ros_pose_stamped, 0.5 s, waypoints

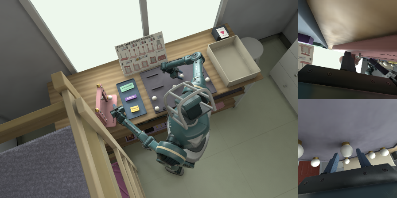R 248 -518 48, -65 -29 -71, 42 -91 -1, 54. L 653 -30 37, 72 -48 -51, 55 83 0, 0. Base. Camera -21 467 1800, 22 -35 -91, -90 -43 -6
right_pose: {position: {x: 0.2483, y: -0.5179, z: 0.0477}, orientation: {x: 0.901, y: 0.203, z: -0.376, w: 0.078}}
right_gripper: {position: 0.0538}
left_pose: {position: {x: 0.6532, y: -0.0299, z: 0.0366}, orientation: {x: 0.250, y: 0.831, z: -0.144, w: 0.475}}
left_gripper: {position: 0.0000}
base: {forward: 0.0000, left: 0.0000, turn_left: 0.000}

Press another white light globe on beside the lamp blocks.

right_pose: {position: {x: 0.2467, y: -0.5202, z: 0.0302}, orientation: {x: 0.900, y: 0.202, z: -0.378, w: 0.078}}
right_gripper: {position: 0.0014}
left_pose: {position: {x: 0.6457, y: -0.0271, z: 0.0052}, orientation: {x: 0.255, y: 0.848, z: -0.141, w: 0.442}}
left_gripper: {position: 0.0004}
base: {forward: -0.0002, left: -0.0001, turn_left: -0.001}
